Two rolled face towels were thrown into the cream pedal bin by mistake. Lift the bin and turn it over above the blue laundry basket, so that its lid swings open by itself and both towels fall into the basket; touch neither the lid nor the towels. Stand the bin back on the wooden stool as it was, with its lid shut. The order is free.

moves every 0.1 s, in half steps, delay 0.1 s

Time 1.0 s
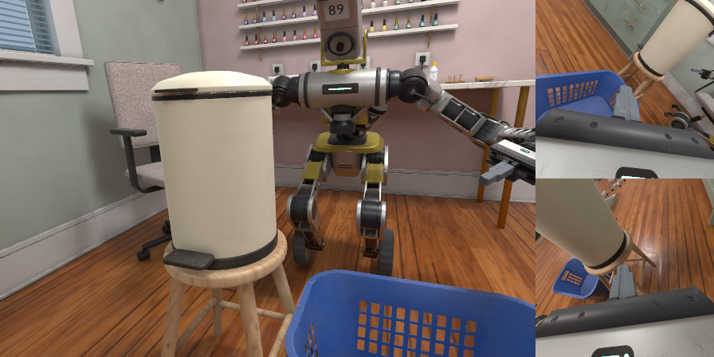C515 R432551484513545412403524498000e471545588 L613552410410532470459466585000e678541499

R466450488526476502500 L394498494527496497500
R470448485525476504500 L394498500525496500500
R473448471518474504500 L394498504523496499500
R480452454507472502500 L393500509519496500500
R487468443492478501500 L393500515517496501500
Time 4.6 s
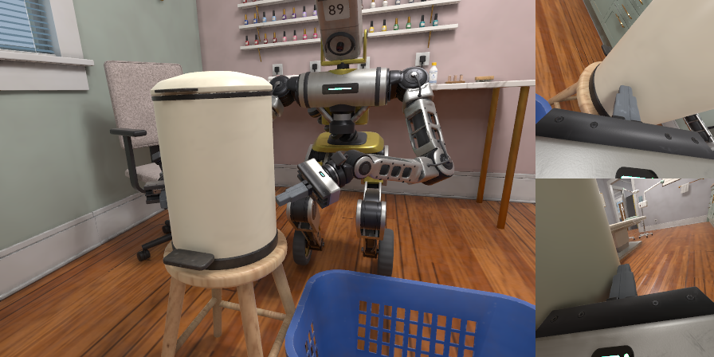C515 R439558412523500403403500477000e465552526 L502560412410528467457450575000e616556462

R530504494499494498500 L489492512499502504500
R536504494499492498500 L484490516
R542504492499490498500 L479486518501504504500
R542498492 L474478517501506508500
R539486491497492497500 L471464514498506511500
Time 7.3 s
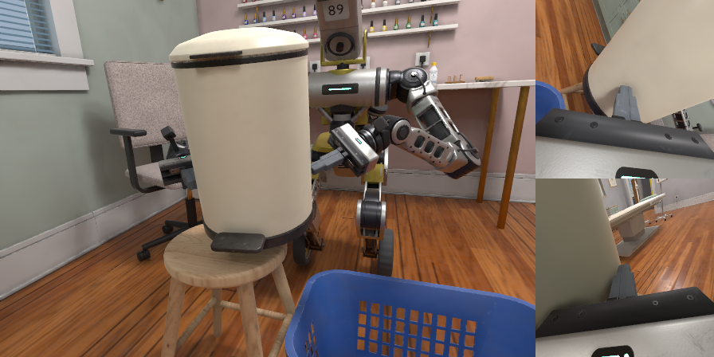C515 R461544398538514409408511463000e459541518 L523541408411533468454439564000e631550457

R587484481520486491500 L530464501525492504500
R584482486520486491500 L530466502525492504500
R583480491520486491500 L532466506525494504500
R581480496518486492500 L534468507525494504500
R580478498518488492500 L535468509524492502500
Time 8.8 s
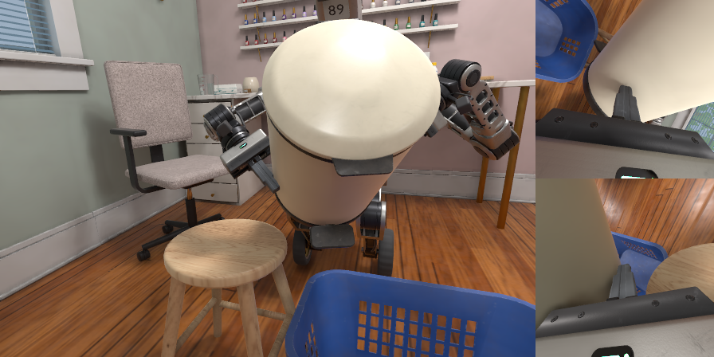C515 R504550403557565450418548469000e460524501 L562529417423563490437422496000e652537456

R561472549527494491500 L531476530528494503500
R559472550527494491500 L530478532528494501500
R557472550526494489500 L527480531528496501500
R556472553526494489500 L525480532528496503500
R552472554527494491500 L523482530528496503500
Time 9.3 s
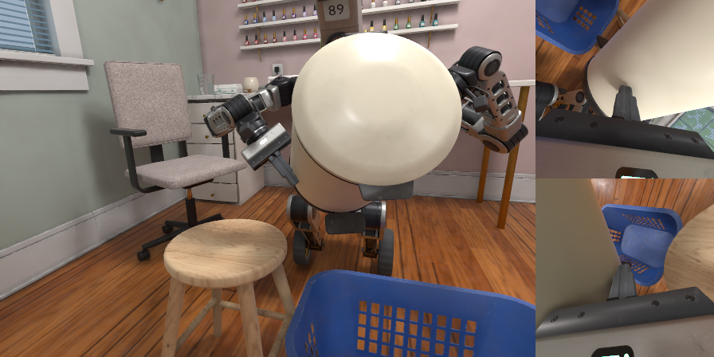C515 R515551415559575470419555480000e460521500 L572526424425566504435428474000e659533458

R552470554527496491500 L521484531528498501500
R550470555528496490500 L517484532530498502500
R550470555528496490500 L515484531530498502500
R548470554528496490500 L512486528528498503500
R545470552529496492500 L507488527528498503500
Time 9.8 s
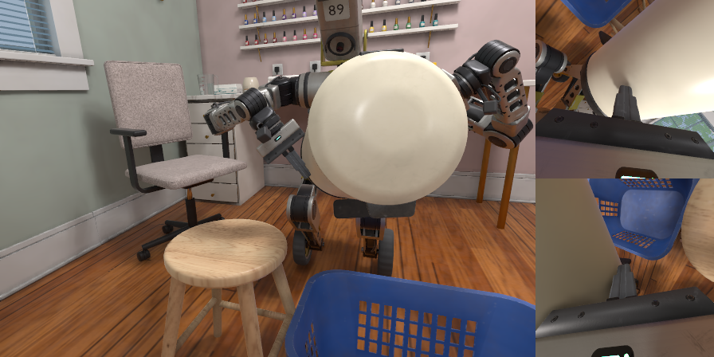C515 R523550429559580491420559495000e460519498 L580523432426564521435440454000e663531460

R544468550527496493500 L505490526528498503500
R546468550527496493500 L501492523528498503500
R546468548527496493500 L498494520528498503500
R545468546528496490500 L494496521528498503500
R544466542528496490500 L490496520528498503500
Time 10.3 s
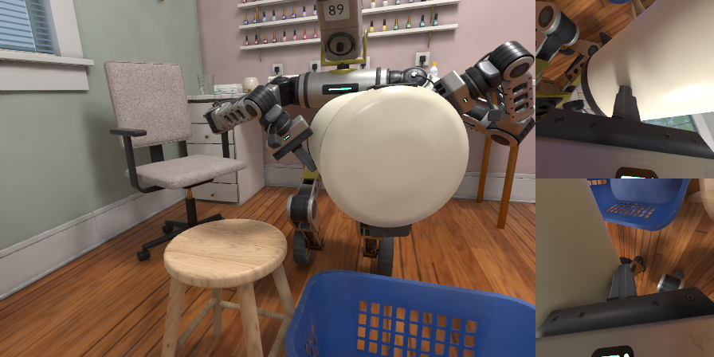C515 R528549442560579513420559511000e462518497 L586522437427558537434455439000e666530462

R543466540529496492500 L487498517530500502500
R542464536527498493500 L486502515530500502500
R541464535527498491500 L484504514529500505500
R540464531527496491500 L481504513529500505500
R539464527528496490500 L480504511528498503500
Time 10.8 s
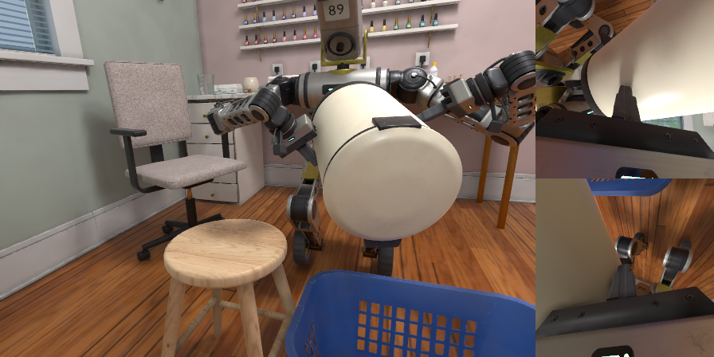C515 R531547451561572533420554528000e463519495 L588522440428547551434474430000e666531462

R535464522527496491500 L478504510528498503500
R534464518525496492500 L478506510527500504500
R532466514521498493500 L475506508522500503500
R531466511516498492500 L475504508518500502500
R531468504510498492500 L473502509514498504500
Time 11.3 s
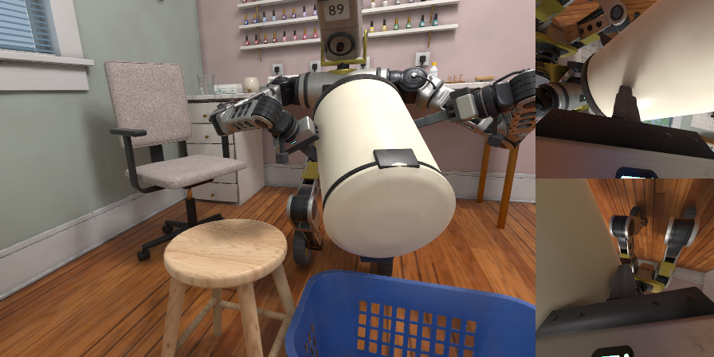C515 R532545457561561550421546540000e466519493 L590523439428533561433492426000e665532462

R530470502506498492500
L472498512504500505500
hold
R531476498499496490500
L475500513
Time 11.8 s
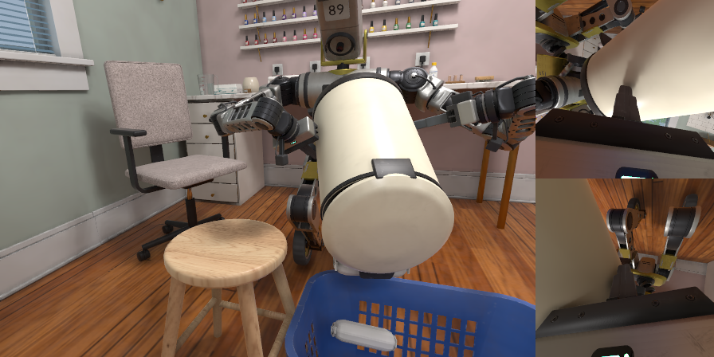C515 R532544458561558554421543544000e466519493 L589523439428529563433497426000e664533462

hold
hold
hold
hold
hold
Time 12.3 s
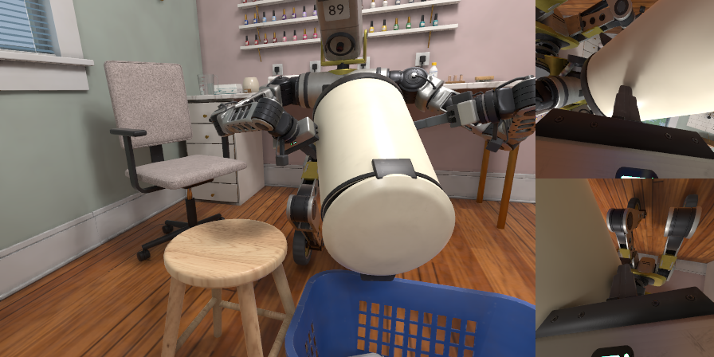C515 R532544458561558554421543543000e467520493 L590523439428529563433497426000e664533462

hold
R531476498497498492500 L473498513499498503500
R530476496493498492500 L474498515495498504500
R531478492487496492500 L472496516489498504500
R532480487480496492500 L472494516482498504500
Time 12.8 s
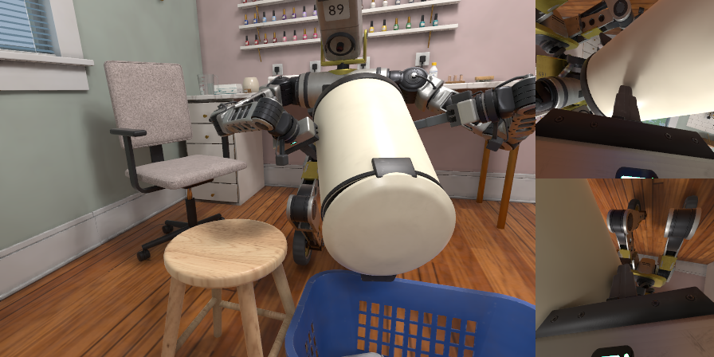C515 R532544458561559553421544543000e466520493 L590523439428530563434496425000e664533462

R530482483474498492500 L472492516476498504500
R529484480471496491500 L469494515472500505500
R528482476470496491500 L468496513472500505500
R529480473470496491500 L467496509472498505500
R528478471470496491500 L465496508472498505500
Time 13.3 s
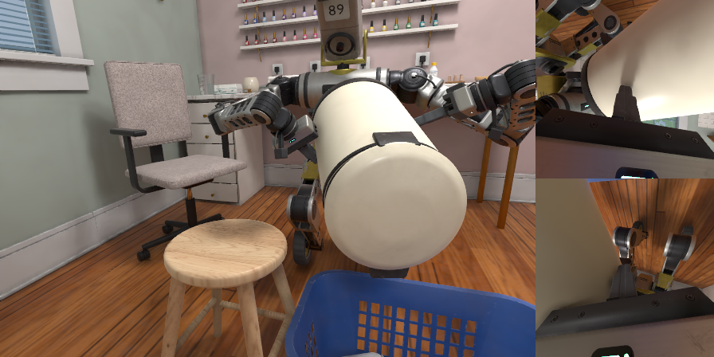C515 R532547453560570538420552531000e464519495 L589522440428543555433479429000e666531462

R525478468471496491500 L463498504470498506500
R525478466472494493500 L463500502471498508500
R526476464472496493500 L461500498471498508500
R523476463470496493500 L460502494471498508500
R523474461470496491500 L458502493471498508500
